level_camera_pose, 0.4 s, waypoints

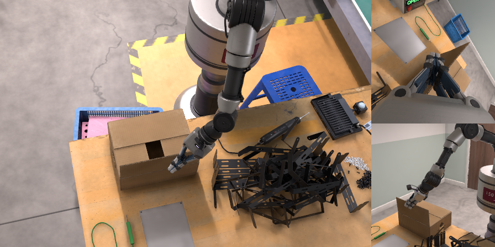R 91 1426 672, -56 77 -30, -73 -30 61, 0. Camera 1681, 8 86 51, 100 -9 0
R523856418444577470427470561000

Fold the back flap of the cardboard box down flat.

R518867435438573471429463559000
